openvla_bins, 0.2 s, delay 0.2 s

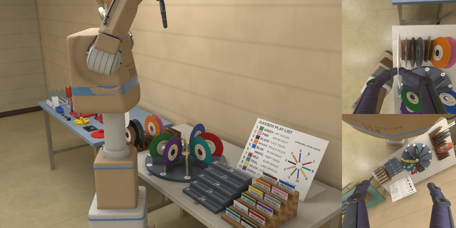R -25 -387 1480, 15 94 31, -2 -31 95, 126, tips 0 -74 146, 0 74 147. L -295 -77 2047, -3 96 28, 79 -15 60, 0, tips 0 6 145, 0 -7 146. Base. Camera 880, -1 -95 -31

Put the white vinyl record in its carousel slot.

128 128 128 128 128 128 255 128 128 128 128 128 128 149 110 128 129 111 123 0 128 128 128 128 128 128 128 128 128
